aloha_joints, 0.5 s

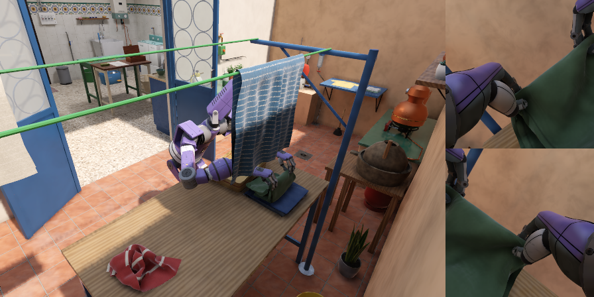R joints 105 48 -62 112 27 -57 56, 666 -126 128, 54 12 -83, 81 19 55, 1, tips 19 43 122, 22 61 127, 4 58 125, -13 54 122. L joints 111 40 -71 110 22 -62 63, 667 61 128, 54 -13 -83, -81 19 -55, 2, tips 19 -41 122, 20 -60 126, 3 -57 125, -13 -52 122. Torso joints 262. Base. Camera 1140 -1177 995, -54 68 -50, 77 63 4
[1.942, 0.690, -1.232, 1.920, 0.390, -1.089, 1.106, 0.03, 0.019, -0.041, 0.122, 0.020, -0.060, 0.126, 0.003, -0.057, 0.125, -0.013, -0.052, 0.122, 1.836, 0.843, -1.090, 1.955, 0.470, -1.002, 0.973, 0.01, 0.019, 0.043, 0.122, 0.022, 0.061, 0.127, 0.004, 0.058, 0.125, -0.013, 0.054, 0.122, 0.262, 0.000, 0.000, 0.000]

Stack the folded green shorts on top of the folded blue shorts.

[1.968, 0.606, -1.271, 1.678, 0.492, -0.981, 1.005, 0.00, 0.021, -0.074, 0.103, 0.019, -0.032, 0.113, 0.004, -0.046, 0.119, -0.013, -0.051, 0.121, 1.874, 0.742, -1.135, 1.712, 0.565, -0.922, 0.851, 0.00, 0.021, 0.075, 0.103, 0.019, 0.033, 0.114, 0.005, 0.046, 0.119, -0.013, 0.052, 0.122, 0.263, 0.000, 0.000, 0.000]
